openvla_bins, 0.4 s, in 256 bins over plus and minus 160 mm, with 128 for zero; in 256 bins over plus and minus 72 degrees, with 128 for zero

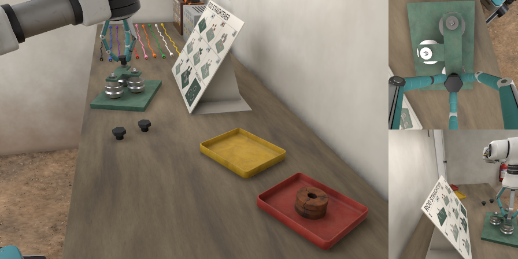R -235 -239 1228, 0 89 46, -77 -30 57, 29, tips 0 -21 197, 18 11 198, -18 11 198. Base. Camera 465, 0 -89 -46

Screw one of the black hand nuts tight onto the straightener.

127 128 128 128 81 103 50 128 125 128 130 129 128 127 129 128 128 128 128
